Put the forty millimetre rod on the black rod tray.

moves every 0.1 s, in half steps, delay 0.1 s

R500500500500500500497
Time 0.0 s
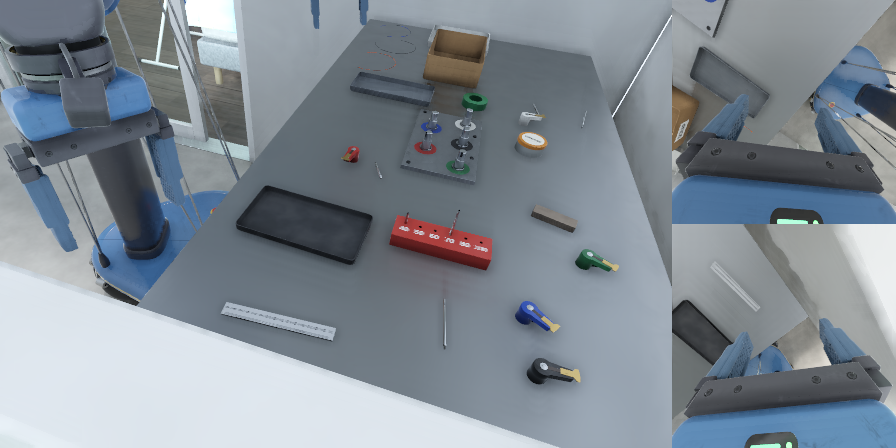C544 R452573321507599486429495430094e421535402 L505581491510599492401509485094e429538531

R505500503499498497500
R514502511500496496490
R528504523502492489500
R545506534500488481478
R562510544498484477500
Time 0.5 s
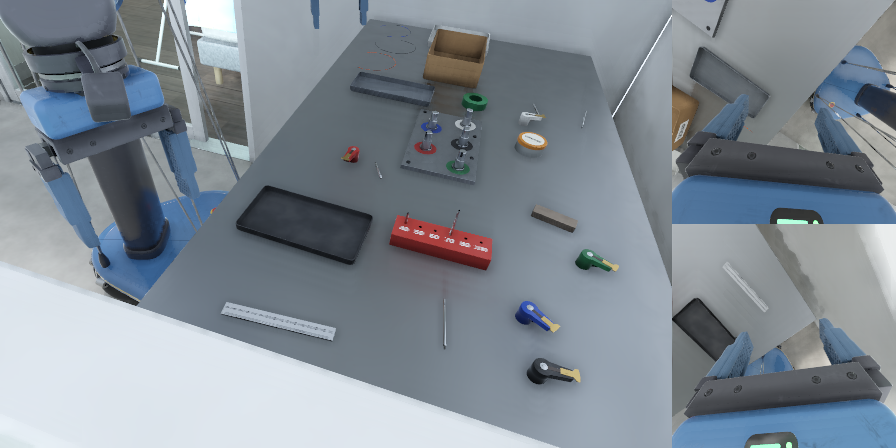C544 R457574325514598487432500426094e421536404 L505581491510599492401509485094e429538531

R574512555500480474466
R581512562498478473500
R583512563496478473468
R583512563496478476500
R583514563495478478485
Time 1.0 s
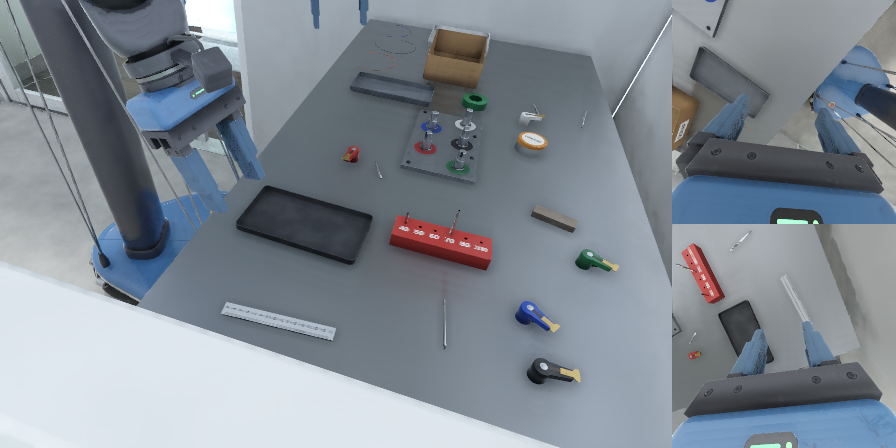C544 R476577338536593489447510416051e419540414 L505581491510599492401509485094e429538531

R581516562493480481500
R579520562492482483488
R579522562491482485500
R577528561491482487500
R576532559492482490500
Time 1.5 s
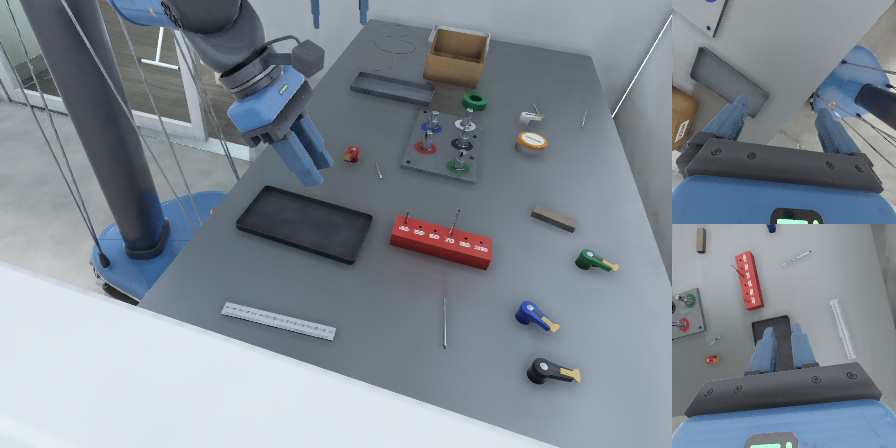C544 R499582355553584491466511407024e419542423 L505581491510599492401509485094e429538531

R575538558491482492500
R567546550490484494500
R558554542489486495497
R544554531491486496497
R528548520494490498500
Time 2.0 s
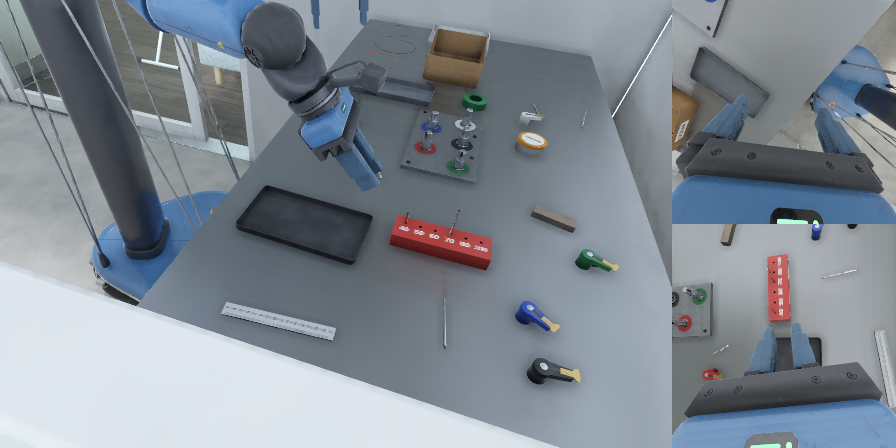C544 R520595371560580493483504402024e422541425 L505581491510599492401509485094e429538531

R515538510496494500500
R508526503496496500500
R503516499
R500510500499498502500
hold
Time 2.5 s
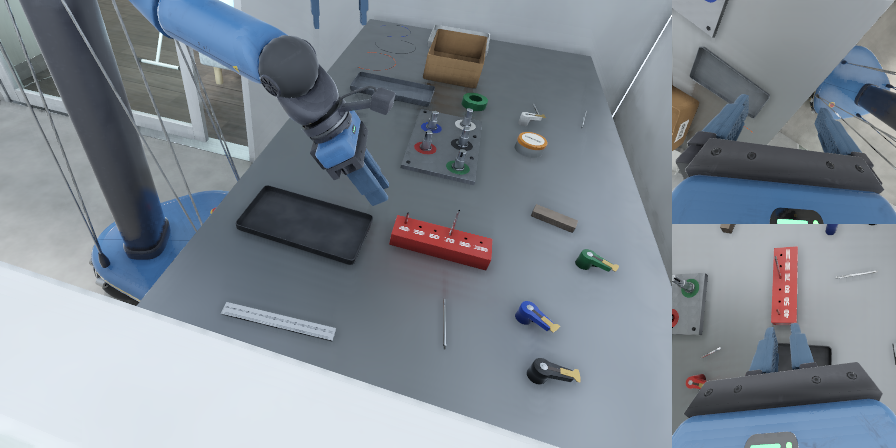C544 R523603372560579493488500401021e425541424 L505581491510599492401509485094e429538531

hold
R502502501
R508508503
R515516503
R528528504
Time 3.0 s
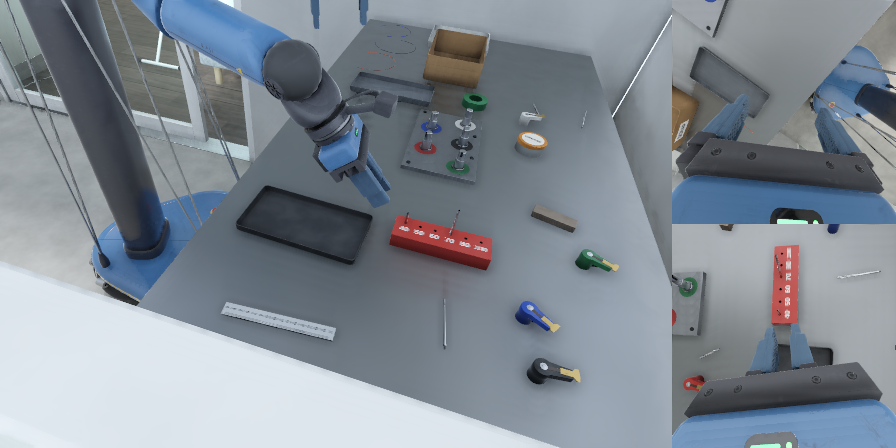C544 R524605373560580493488500401021e426541423 L505581491510599492401509485094e429538531

R539538506
R537540505499500497500
R531534503
R522524500
R513516499
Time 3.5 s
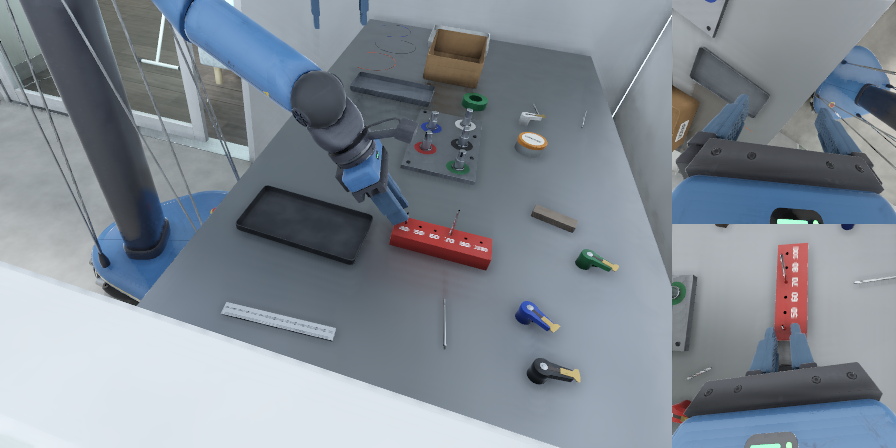C544 R534614373561579493488500401021e435537419 L505581491510599492401509485094e429538531

R504508500
hold
R500500500500500500479
hold
hold
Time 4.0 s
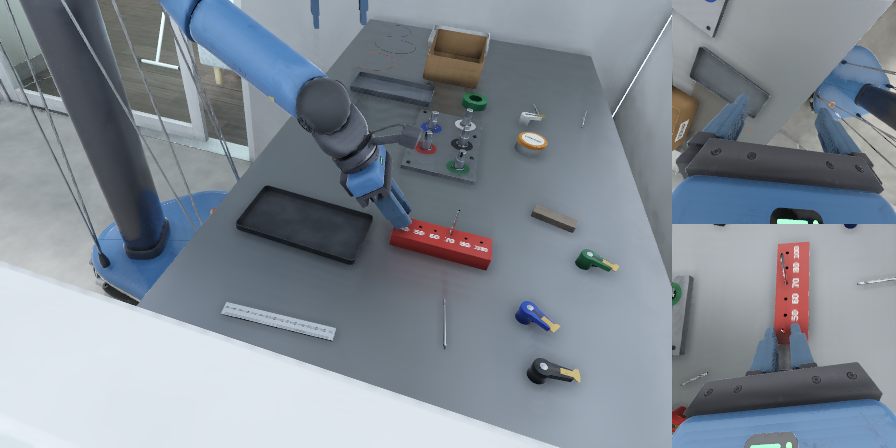C544 R535616373561579493488500401021e438536417 L505581491510599492401509485094e429538531

hold
hold
hold
hold
hold
R500494500
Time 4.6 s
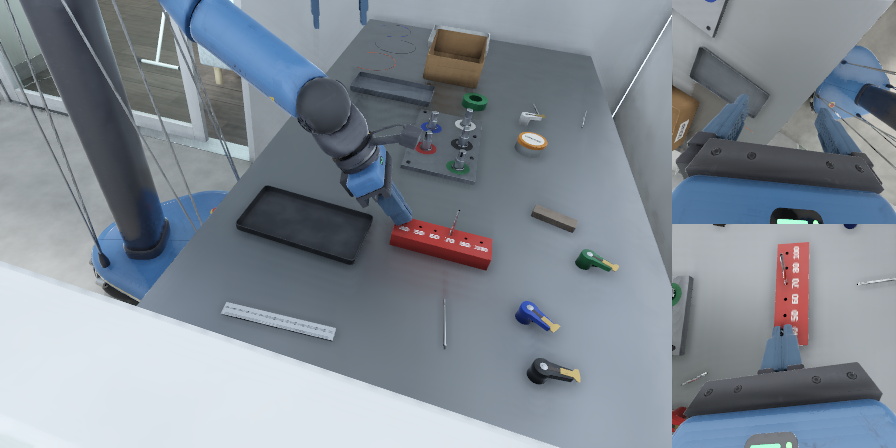C544 R535616373561579493488500401003e438536417 L505581491510599492401509485094e429538531

R500486500
R500476500
R500466500
R500458500
R500458500
